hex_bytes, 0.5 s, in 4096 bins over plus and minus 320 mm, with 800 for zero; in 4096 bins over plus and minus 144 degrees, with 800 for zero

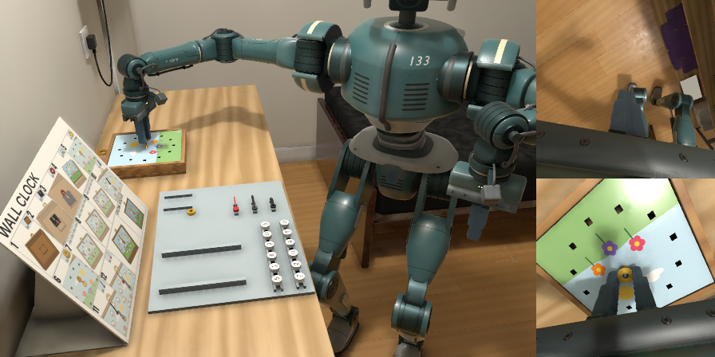R -374 620 1265, 0 100 0, -25 0 -97, 20. L 352 542 692, 0 100 1, -83 0 55, 0. Base. Camera 690, -1 52 85, 100 3 0

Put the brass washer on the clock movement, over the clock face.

8017FE84C800800800FFF800800800800800800FFF800800800
